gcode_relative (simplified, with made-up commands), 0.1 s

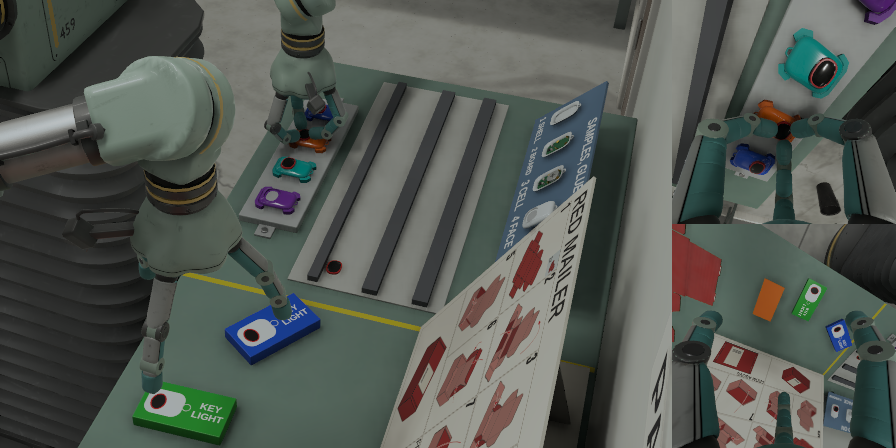R 464 -410 220, 0 0 -100, 0 100 0, 142, tips 0 -82 147, 71 41 147, -71 41 147. L 345 147 11, 0 0 -100, -44 -90 0, 17, tips 0 17 133, 15 -8 133, -13 -7 132. Camera 821 -1009 946, -26 70 -66, 93 36 2

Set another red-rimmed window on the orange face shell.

T2 G91 G1 X0.0 Y0.0 Z0.0 A0.0 B0.0 C0.0 S23.2
T2 M100 (thumb) 0.0 2.0 0.1
T2 M100 (index) 1.1 -0.9 0.1
T2 M100 (middle) -2.1 -1.1 0.1
